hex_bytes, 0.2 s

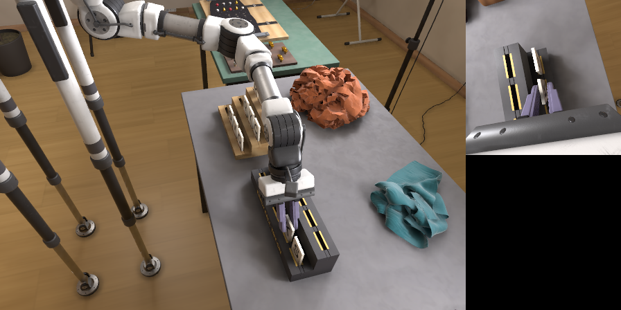R 123 632 389, 11 90 -42, -97 0 -23, 17. Base. Camera 710, 0 72 69, 100 0 0

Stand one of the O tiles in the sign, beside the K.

82D7FC79A800800800D95800800800
